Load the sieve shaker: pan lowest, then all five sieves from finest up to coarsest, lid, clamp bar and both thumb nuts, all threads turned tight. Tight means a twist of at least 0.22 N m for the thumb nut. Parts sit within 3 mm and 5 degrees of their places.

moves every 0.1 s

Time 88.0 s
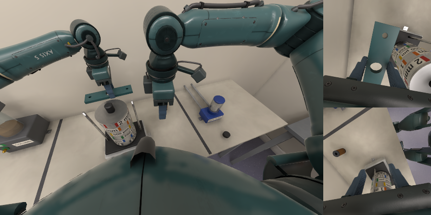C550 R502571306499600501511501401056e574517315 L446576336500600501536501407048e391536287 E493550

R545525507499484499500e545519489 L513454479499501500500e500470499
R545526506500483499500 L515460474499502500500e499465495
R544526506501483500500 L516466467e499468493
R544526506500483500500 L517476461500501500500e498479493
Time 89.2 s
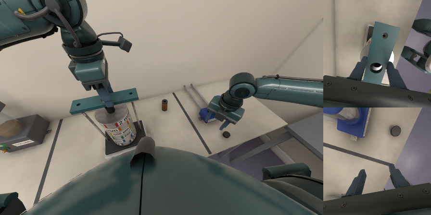C550 R561607313500600500579500439056e624538279 L459560309500600500532500405048e390520284 E493550

R544527506500482500500 L500499500
R543527505501482499500
R542527505501482499500
R537524504500485500500
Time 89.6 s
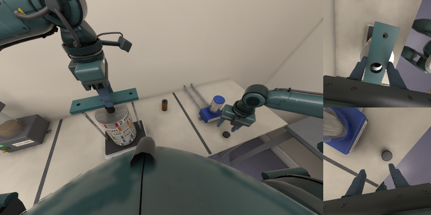C550 R580619315500600500592500461056e629540266 L459560309500600500532500405048e390520284 E493550

R527518503500489500500
R516510502500493500500
R507504500
hold
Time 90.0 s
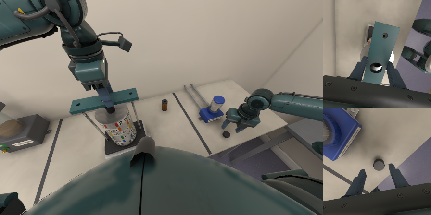C550 R586623316499600500595500470056e630540263 L459560309500600500532500405048e390520284 E493550

hold
hold
R499506499 L499502498
R500514497 L499505497500499500500
R501521496 L499507498
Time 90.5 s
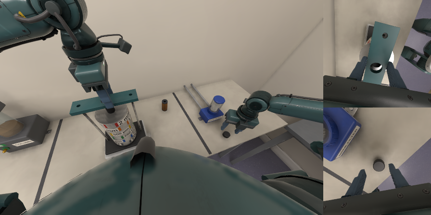C550 R586626315500600500595500469056e630541263 L459561308500600500533500406048e390521283 E493550

R500524496 L500507499
R500522497 L500507500
R500516499 L500508500
R500508500 L499511499
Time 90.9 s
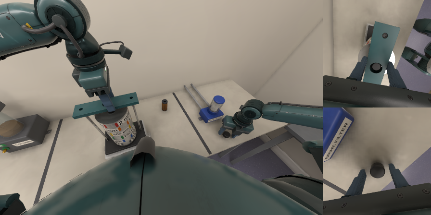C550 R586635314500600500595500469056e629543266 L459564308500600500533500406048e389523283 E493550

R500503500 L499513499
L499512499
L500510500
L500505500
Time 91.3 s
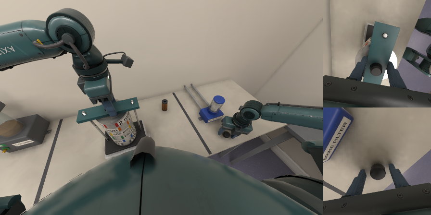C550 R586636314500600500595500469056e629543266 L458570308500600500533500406048e388525283 E493550

hold
hold
R500500500500500499460
R500500500500500499460
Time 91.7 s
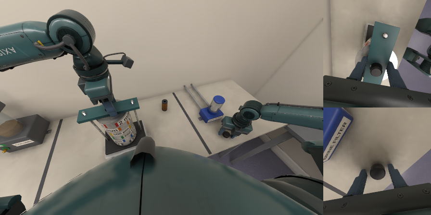C550 R586636314500600500595500469047e629543267 L458570308500600501533501406048e388525283 E493550

R500500500500500500460
R500500500500500500460
R500500500500500500466
hold
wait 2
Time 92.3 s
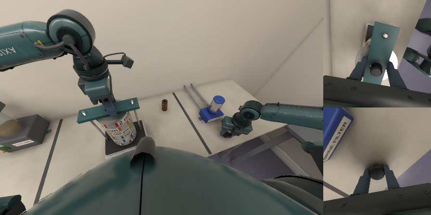C550 R586636314500600500595500469033e629543267 L458570308500600501533501406048e388525283 E493550

L500502500500500500510
L500502500500500500509
hold
hold
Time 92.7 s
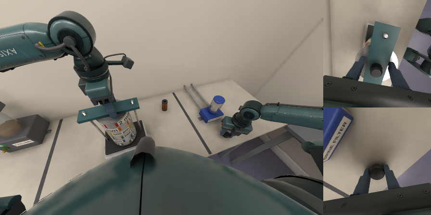C550 R586636314500600500595500469033e629543267 L458570308500600501533501406057e388526283 E493550

R500495500 L500495500
R498486499500499500500 L500486500
R488477498500495500500 L498479501
R474471496500489500500 L496477502
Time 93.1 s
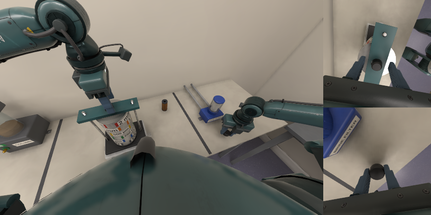C550 R582629314500600500597500475033e630542265 L458564308500600501533501406057e388523283 E493550

R464469495500485500500e496495514 L490480506
R459469497500484500500 L483485512
R458469499500484500500 L474493517
R458470499499484500500 L467502523
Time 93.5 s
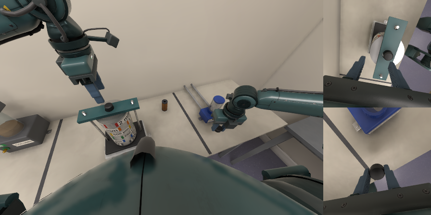C550 R564615312500600501600500499033e627540273 L449559314500600501533501406057e386522280 E493550

R458470500500484500500 L463510526
R458471501500485500500 L462515527
R458471501500485500500e476489537 L462518527e490507489
R458471500500484500500e473486537 L463520527e492508491
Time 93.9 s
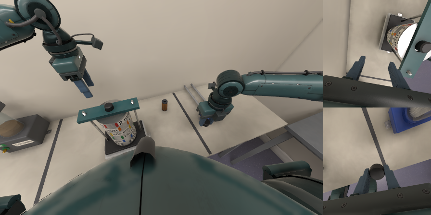C550 R545602313500600501597500523033e618537289 L432565326500600500533500406057e381526275 E493550

R458471500500484500500 L464520526
R458472500499484500500 L464521526
R458472500499484500500 L469518523
R457472499500484500500 L478513516
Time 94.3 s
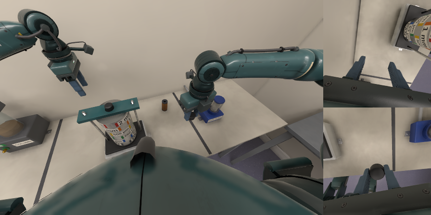C550 R527589313501600500588499547033e603531304 L417574337500600500533500406057e379531273 E493550

R457472499500484500500 L488507509
R457472499500484500500e459482521 L495503504
R457471499500484501500e460479516
R458471498500485501500
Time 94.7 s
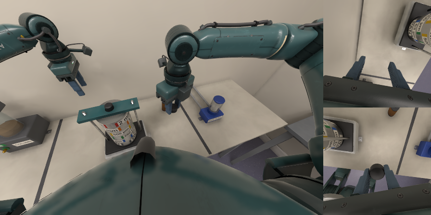C550 R507576312500600500574500567033e584523313 L415575338499600500533501406057e379531273 E493550

R458472498500484500500
R457472498500484500500
R457473499500485500500
R458474499500485500500
